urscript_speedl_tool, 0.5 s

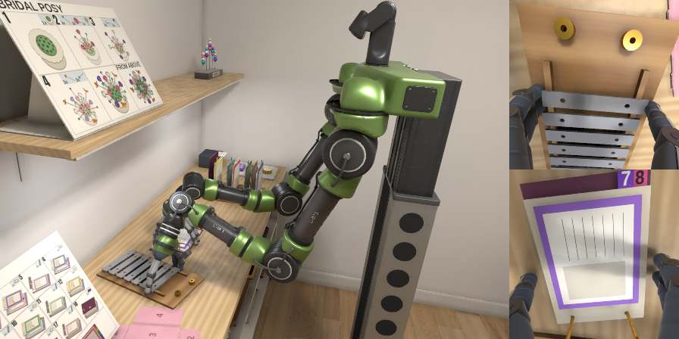R -243 742 1186, 2 100 5, 98 0 -22, 126, tips 0 -81 142, 12 79 144, -12 80 143. L -233 734 945, -7 100 2, -45 -1 -89, 126, tips 0 73 146, 12 -69 146, -12 -70 147. Base. Camera 760, 2 36 93, 100 -6 0

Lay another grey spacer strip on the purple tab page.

speedl(in_tool([0.078, 0.050, -0.118, 0.26, 0.14, 0.03]), a=5) # right
rq_move(0) # right
set_thumb([0.000, 0.000, 0.000]) # right
set_index([0.000, 0.000, 0.000]) # right
set_middle([0.000, 0.000, 0.000]) # right
speedl(in_tool([0.000, 0.000, 0.000, 0.00, 0.00, 0.00]), a=5) # left
rq_move(30) # left
set_thumb([0.000, 0.000, 0.000]) # left
set_index([0.000, 0.002, 0.000]) # left
set_middle([0.000, 0.000, 0.000]) # left
set_base([0.000, 0.000, 0.000])
